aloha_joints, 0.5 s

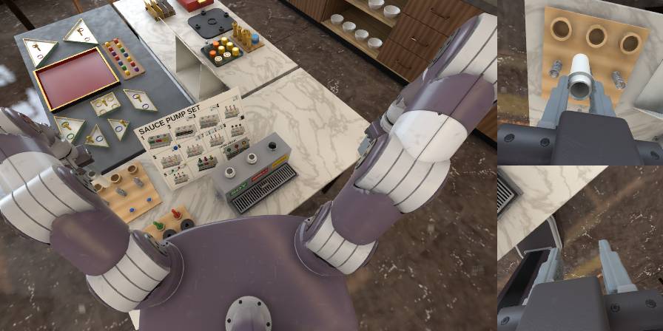R joints 45 30 8 109 0 33 -45, 331 -455 1070, -1 0 -100, 1 -100 0, 48. L joints 39 52 22 67 -1 39 -11, 441 498 957, 0 1 -100, 46 -89 -1, 30. Torso joints 839. Base. Camera 6 -8 1696, 46 -7 -89, -15 -99 0
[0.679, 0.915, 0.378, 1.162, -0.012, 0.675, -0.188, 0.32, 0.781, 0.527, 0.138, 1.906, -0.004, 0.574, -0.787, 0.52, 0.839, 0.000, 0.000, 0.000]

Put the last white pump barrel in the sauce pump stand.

[0.429, 0.497, 0.547, 1.600, -0.015, 0.505, 0.088, 0.26, 0.780, 0.528, 0.138, 1.905, -0.003, 0.575, -0.787, 0.52, 0.839, 0.000, 0.000, 0.000]
